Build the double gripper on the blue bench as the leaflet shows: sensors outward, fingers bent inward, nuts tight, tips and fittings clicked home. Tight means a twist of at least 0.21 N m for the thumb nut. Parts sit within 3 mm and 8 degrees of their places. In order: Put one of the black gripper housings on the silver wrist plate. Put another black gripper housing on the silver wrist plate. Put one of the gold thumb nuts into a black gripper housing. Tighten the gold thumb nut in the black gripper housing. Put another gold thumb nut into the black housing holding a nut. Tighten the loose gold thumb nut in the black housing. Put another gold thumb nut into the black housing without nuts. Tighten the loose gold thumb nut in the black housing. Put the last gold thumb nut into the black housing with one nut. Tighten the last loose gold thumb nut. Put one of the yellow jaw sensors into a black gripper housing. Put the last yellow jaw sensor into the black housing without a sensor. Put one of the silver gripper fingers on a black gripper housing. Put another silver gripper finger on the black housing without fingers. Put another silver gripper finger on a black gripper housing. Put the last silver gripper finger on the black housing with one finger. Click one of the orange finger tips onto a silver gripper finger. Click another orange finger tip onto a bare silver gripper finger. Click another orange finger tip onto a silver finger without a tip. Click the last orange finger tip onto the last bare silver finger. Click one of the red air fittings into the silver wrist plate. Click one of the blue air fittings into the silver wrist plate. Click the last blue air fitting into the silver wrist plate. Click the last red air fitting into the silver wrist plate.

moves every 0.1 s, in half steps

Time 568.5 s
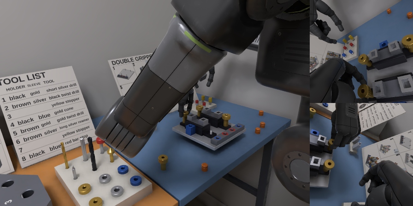C521 R548569479500600500403500477021t515522624i515573625m506544574r490540566l478539560e630533441 L525583441499600501449501414010t508472625i521438626m507455569r490458562l479460556e484550349

Lt503476495i500520493
Lt505476495i499520493
Lt496495500i505503500
Lt496498500i505500500
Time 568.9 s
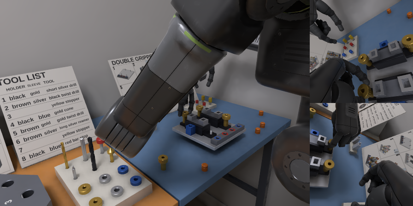C521 R548569479500600500403500477021t515522624i515573625m506544574r490540566l478539560e630533441 L524583441499600501449501414005t501468625i528441626m507455569r490458562l479460556e484550349

Lt495500500i505498500
Lt498502500i502497500
Lt505506500i496494500
Lt513508500i488492500
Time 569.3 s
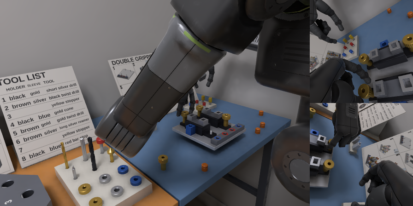C521 R548569479500600500403500477021t515522624i515573625m506544574r490540566l478539560e630533441 L524583441499600501449501414008t499470625i531438626m507455569r490458562l479460556e484550349

Lt516508500i484493500
Lt513503499i488498500
Lt507493498i495508498
Lt503483496i501517496
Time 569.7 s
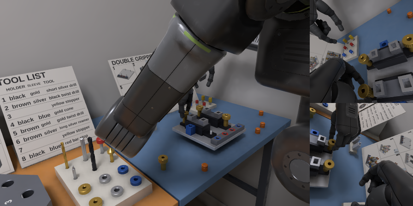C521 R548569479500600500403500477021t515522624i515573625m506544574r490540566l478539560e630533441 L524583441499600501449501414015t516475624i515434625m507455569r490458562l479460556e484550349

Lt502479495i503520495
Lt497480495i503519494
Li503519494
Lt497479494i504519493
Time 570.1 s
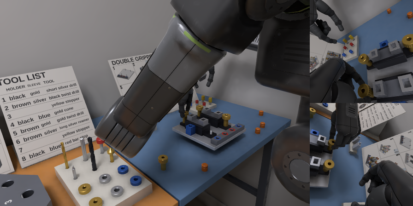C521 R548569479500600500403500477021t515522624i515573625m506544574r490540566l478539560e630533441 L524583441499600501449501414012t514473625i516436625m507455569r490458562l479460556e484550349

Lt498478494i504520493
Lt499477495i504520493
Lt500476495i502520493
Lt502476495i501521493
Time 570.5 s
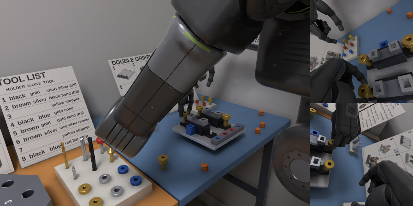C521 R548569479500600500403500477021t515522624i515573625m506544574r490540566l478539560e630533441 L524583441499600501449501414009t506471625i523438626m507455569r490458562l479460556e484550349

Lt504476495
L500500500t506477496i496520493
Lt497498500i503500500
Lt495501500i504498500
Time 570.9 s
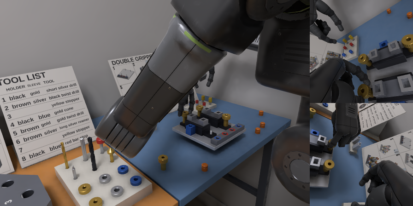C521 R548569479500600500403500477021t515522624i515573625m506544574r490540566l478539560e630533441 L525583441499600501449501414004t501467625i529442625m507455569r490458562l479460556e484550349

Li504496500
Lt502504500i499494500
Lt510508500i491492500
Lt516508500i485492500
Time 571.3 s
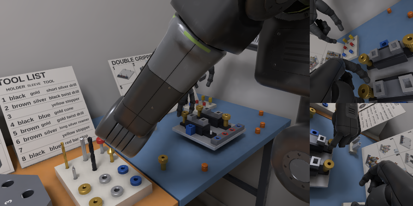C521 R548569479500600500403500477021t515522624i515573625m506544574r490540566l478539560e630533441 L524584441499600501449501414011t502471625i528436625m507455569r490458562l479460556e484550349

Lt515506499i486495500
Lt509497499i492504500
Lt504487497i499514497
Lt502479496i503521495
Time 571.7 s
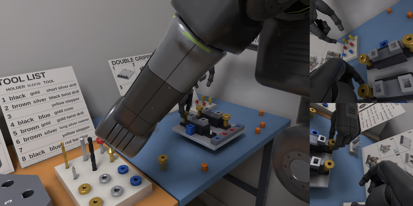C521 R548569479500600500403500477021t515522624i515573625m506544574r490540566l478539560e630533441 L524584441499600501449501414015t516475624i515434625m507455569r490458562l479460556e484550349

Lt497480495i503520494
Lt497480495
Lt497480494i503519493
Lt498479494i504520493
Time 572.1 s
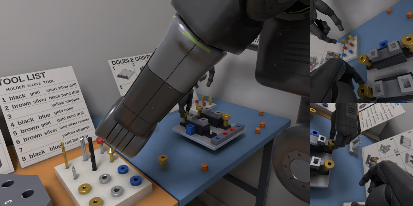C521 R548569479500600500403500477021t515522624i515573625m506544574r490540566l478539560e630533441 L525584441499600501449501414012t512473625i516436625m507455569r490458562l479460556e484550349

Lt499477494i505520493
Lt500476495
Lt502476495i501520493
Lt504476496i498520493
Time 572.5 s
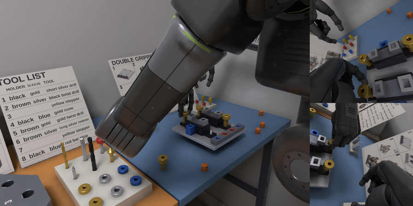C521 R548569479500600500403500477021t515522624i515573625m506544574r490540566l478539560e630533441 L525584441499600501449501414009t506471625i524439625m507455569r490458562l479460556e484550349

Lt506476496i497520493
Lt497496500i504503500
Lt496499500i505500500
Lt496500500i505498500
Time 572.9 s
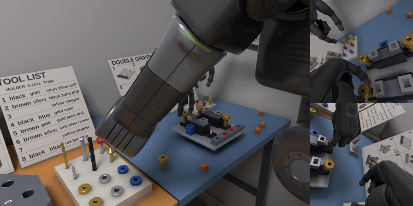C521 R548569479500600500403500477021t515522624i515573625m506544574r490540566l478539560e630533441 L524583441499600501449501414005t500468625i530441626m507455569r490458562l479460556e484550349

Lt499503500i501496500
Lt506506500i494492500
Lt514508500i487492500
Lt516507499i484494499
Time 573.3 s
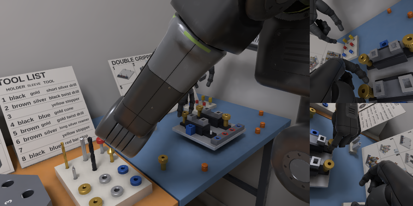C521 R548569479500600500403500477021t515522624i515573625m506544574r490540566l478539560e630533441 L524584441499600501449501414014t505473625i525434626m507455569r490458562l479460556e484550349

Lt512501499i490500499
Lt506491498i497509498
Lt502482496i501518496
Lt502479495i503520495
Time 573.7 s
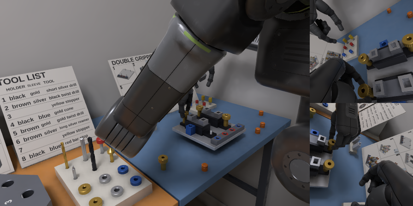C521 R548569479500600500403500477021t515522624i515573625m506544574r490540566l478539560e630533441 L524584441499600501449501414013t516474624i515436625m507455569r490458562l479460556e484550349

Lt497480495
Li504519494
Lt497479494i503519493
Lt498478494i503520493
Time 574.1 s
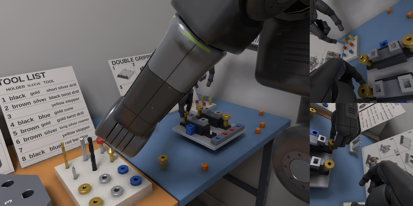C521 R548569479500600500403500477021t515522624i515573625m506544574r490540566l478539560e630533441 L525584441499600501449501414012t512473625i518437625m507455569r490458562l479460556e484550349

Lt500477495i503520493
Lt501476495
Lt502475495i500520493
Li498520493
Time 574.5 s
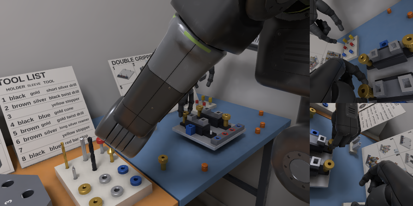C521 R548569479500600500403500477021t515522624i515573625m506544574r490540566l478539560e630533441 L524583441499600501449501414008t505471625i525439625m507455569r490458562l479460556e484550349

Lt505476495i496520493
Lt495497500i503500500
Lt494500500i504498500
Lt496501499i503496500
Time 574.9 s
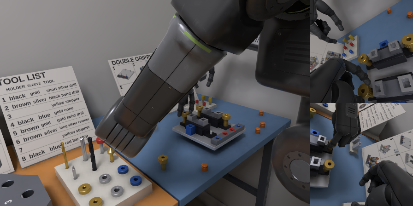C521 R548569479500600500403500477021t515522624i515573625m506544574r490540566l478539560e630533441 L525583441499600501449501414005t500469625i530442625m507455569r490458562l479460556e484550349

Lt503505499i498494500
L500498497t511508500i490492500
Lt516508500i485493500
Lt514504500i487497500
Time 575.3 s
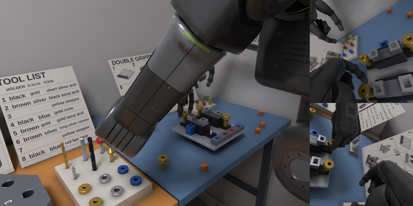C521 R548569479500600500403500477021t515522624i515573625m506544574r490540566l478539560e630533441 L524584441499600501449501414016t508475625i522433625m507455569r490458562l479460556e484550349

Lt508495499i494505499
Lt504485497i500515497
Lt502479495i503520495
Lt497480495i503520494
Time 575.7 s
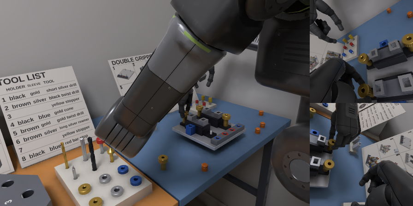C521 R548569479500600500403500477021t515522624i515573625m506544574r490540566l478539560e630533441 L524584441499600501449501414013t516473625i516436625m507455569r490458562l479460556e484550349

hold
Lt497479494i503520493
Lt498478494i504520493
Lt498477494
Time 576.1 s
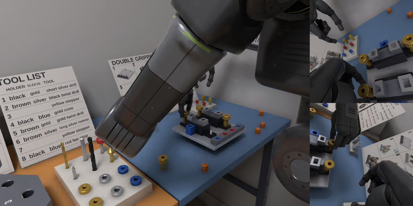C521 R548569479500600500403500477021t515522624i515573625m506544574r490540566l478539560e630533441 L524584441499600501449501414012t512473625i519436626m507455569r490458562l479460556e484550349

Lt499476495i503521493
Lt499476495
Lt500475495i500522493
hold
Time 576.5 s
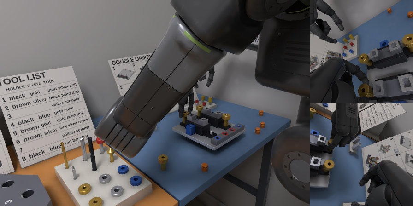C521 R548569479500600500403500477021t515522624i515573625m506544574r490540566l478539560e630533441 L524583441499600501450501414008t509471626i528441626m507455569r490458562l479460556e484550349

Lt503481497i497516495
Lt497489498i498506498
Lt490496498i503498500
Lt489498498i504496500
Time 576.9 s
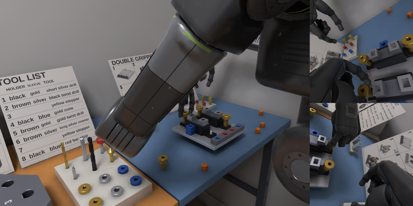C521 R548569479500600500403500477021t515522624i515573625m506544574r490540566l478539560e630533441 L524584441499600501449501414006t502470625i531442625m507455569r490458562l479460556e484550349

Lt496502498i500494500
Lt506506499i492491500
Lt513508500i486492500
Lt513506500i487495500
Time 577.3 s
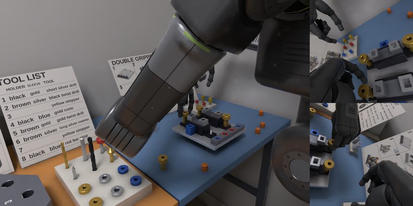C521 R548569479500600500403500477021t515522624i515573625m506544574r490540566l478539560e630533441 L524584441499600501449501414017t509475625i521432625m507455569r490458562l479460556e484550349

Lt500499500i501500500m500500501
Lt504500500i497499500m500501504r500501503l500500502
Lm500501504r500502504
Li494498500m500501503
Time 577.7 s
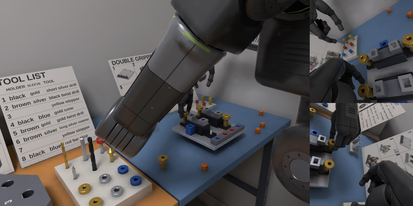C521 R548569479500600500403500477021t515522624i515573625m506544574r490540566l478539560e630533441 L524584441499600501449501414017t514476625i517431625m507456573r490460565l479460558e484550349

Lt502502500i498497500l500501501
L500500497499500498500t501503500
Ll500501501
L500500497499500498500
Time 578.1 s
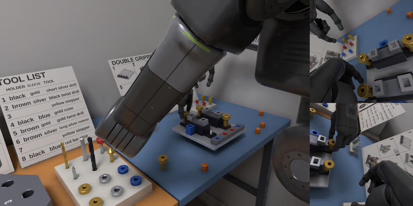C521 R548569479500600500403500477021t515522624i515573625m506544574r490540566l478539560e630533441 L524584441500600501449500414021t515478625i516428626m507457574r490460566l478461559e484550349

L502498499499500498500
L499498498
hold
hold
hold
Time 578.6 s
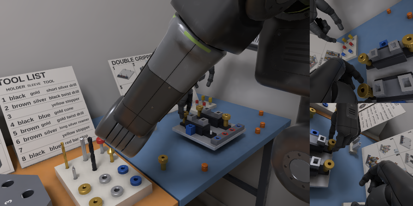C521 R548569479500600500403500477021t515522624i515573625m506544574r490540566l478539560e630533441 L524584441500600500449500414022t515479625i516428626m507457574r490460566l478461559e484550349

Lt500494500i500505500
hold
Lt500494500i500505500
Lt500495500i500505500
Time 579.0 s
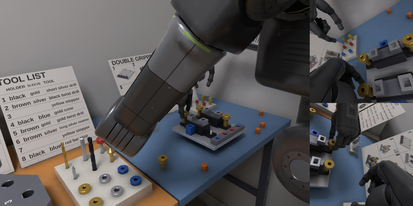C521 R548569479500600500403500477021t515522624i515573625m506544574r490540566l478539560e630533441 L524584441500600500449500414014t515474625i516433626m507457574r490460566l478461559e484550349

Lt500500499i500505500
Lt500498499i500502499
Lt501481494i502517494m500500499r500499499l501500499
Lt503465487i505531486m500500497r500500497l501500497
Lt506456478i508540478
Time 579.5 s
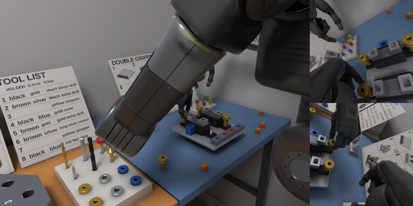C521 R548569479500600500403500477021t515522624i515573625m506544574r490540566l478539560e630533441 L524584441500600500449500414011t515472624i516436625m507456572r490460564l479461557e484550349

Lt506457479m500500497r500500497l501500497
L500498500500506500500m500500497r500500497
L500496500500520500500m500500497r500500497l500500498
L500496500500532500500m500500497r500500497l500500498
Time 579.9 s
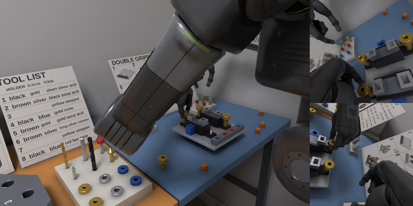C521 R548569479500600500403500477021t515522624i515573625m506544574r490540566l478539560e630533441 L524584441500600500443500418010t516471624i515435625m507456568r491460560l479461554e484549350

L501498502500536500500
L501498502500536500500m500500497r500499497l500499498
L503498500500534500500
L504498499502530499500t499459479m500500497
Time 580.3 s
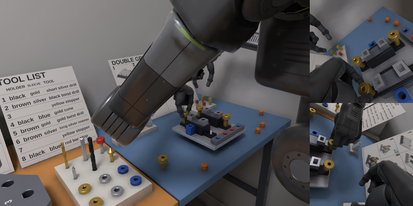C521 R547569479500600500403500477021t515522624i515573625m506544574r490540566l478539560e630533441 L524584441500600500425500434009t521470624i515436625m507456565r491459557l479460552e482546354

L503496497502528499500m500499498r499499499l500499499
L503496497500526500500
L504498499500524500500
L504496499500520500500t495460480i508540478m500499499r500498499l500499499
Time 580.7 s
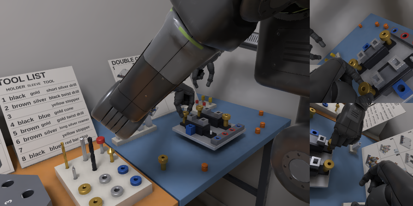C521 R548569479500600500403500477021t515522624i515573625m506544574r490540566l478539560e630533441 L524584441500600500416500446010t523470624i515436625m507455563r490459557l478459551e482544357

L505496496500514500500
L505496496500510500500
L503498497500510500500
L503496497499510498500
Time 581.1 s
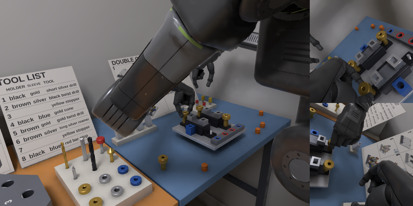C521 R548569479500600500403500477021t515522624i515573625m506544574r490540566l478539560e630533441 L524584442500600500412500452010t523470624i515435625m507455563r490457556l478458551e482544358

L500498497500500500500t493460480i508541477
hold
Lt492460480
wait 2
Lt492465484i507537481
Lt495485495i503517495
Lt500501500i500499500
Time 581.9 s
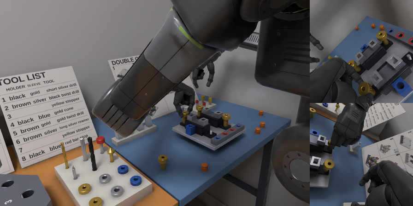C521 R548569479500600500403500477021t515522624i515573625m506544574r490540566l478539560e630533441 L524584441500600500413500451010t522470624i515435625m507455563r490457556l478458551e482544358

hold
Lt499501500i500498500
Lt499501500i500498500
Lt499504500i500496500m500500501
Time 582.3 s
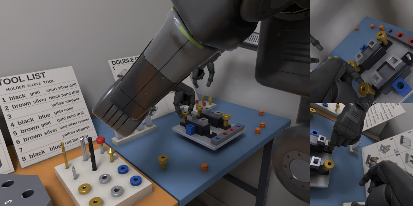C521 R548569479500600500403500477021t515522624i515573625m506544574r490540566l478539560e630533441 L524584441500600500413500451015t523473624i515432625m507455563r490457556l478458551e482544358

Lt495507500i500495500m500501505r500501502l500501501
Lt494506500i500497500m500501506r500502506l501502505
Lt495503500m499500506r500501504l501503505
Lt497500500m499500506r500503504l501501505
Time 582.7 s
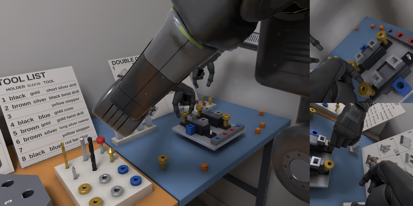C521 R548569479500600500403500477021t515522624i515573625m506544574r490540566l478539560e630533441 L524584441500600500413500451022t517479624i515428625m506455569r490459561l479461555e482544358

Lm500500502r500502504l500500504
Lm500500502
Lm500500502l500500502
Lt499500500r500499501
Lr500499501
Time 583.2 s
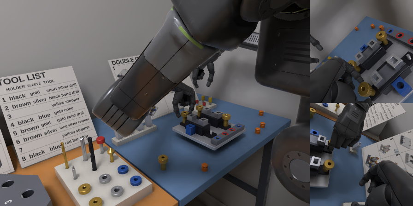C521 R548569479500600500403500477021t515522624i515573625m506544574r490540566l478539560e630533441 L524584441500600500413500451022t515478624i515427625m506456573r490460565l478461559e482544358

L502490499t499501500i500499500m500500501r500499501
L500472497t500501500
L498450494500498500500r500500501
L494430484500496500500
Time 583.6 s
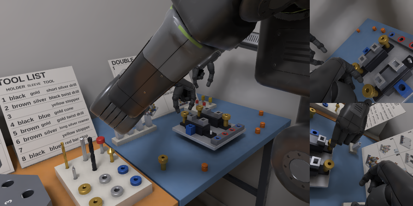C521 R548569479500600500403500477021t515522624i515573625m506544574r490540566l478539560e630533441 L524578441500600500413500451023t515479624i515426625m506456574r490460566l478461559e481542358

L486424465500490500500
L472436429500480500500
L458464397500470500500
L448496374500464500500
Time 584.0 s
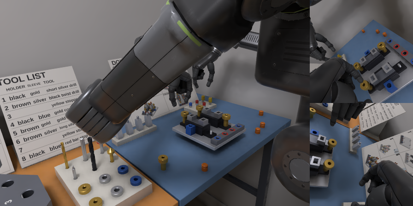C521 R548569479500600500403500477021t515522624i515573625m506544574r490540566l478539560e630533441 L518568427499600501421500438023t515479624i515426625m506456574r490460566l478461559e473541348

L445522369499462498500
L447542370499462498500
L451556375499464498500
L454568385500466500500
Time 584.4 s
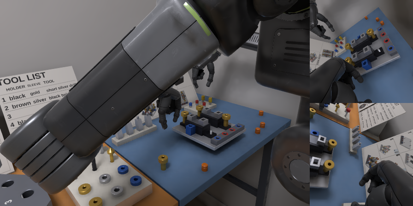C521 R547569479500600500403500477021t515522624i515573625m506544574r490540566l478539560e630533441 L507577402500600501439501421023t515479624i515426625m506456574r490460566l478461559e465539315

L462570404498472501500
L472566429498480501500
L484552459500488500500
L493540482
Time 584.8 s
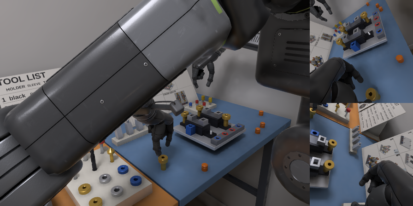C521 R547569479500600500403500477021t515522624i515573625m506544574r490540566l478539560e630533441 L502589389500600501450501413023t515479624i515426625m506456574r490460566l478461559e465533296

L499524496
L503512500
hold
hold
hold
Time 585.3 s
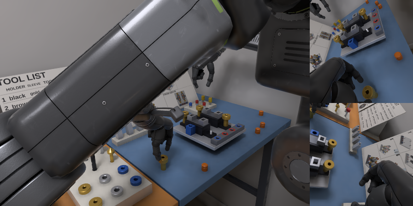C521 R547569479500600500403500477021t515522624i515573625m506544574r490540566l478539560e630533441 L502591389500600501450501413023t515479624i515426625m506456574r490460566l478461559e466534296

L503504500
L501512502498502501500
L501518502
L500520500
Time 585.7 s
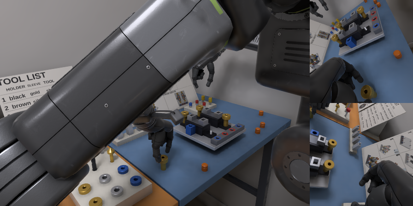C521 R547569479500600500403500477021t515522624i515573625m506544574r490540566l478539560e630533441 L502594390500600500449500414023t515479624i515426625m506456574r490460566l478461559e467535296

L502518499
L502512499
hold
hold
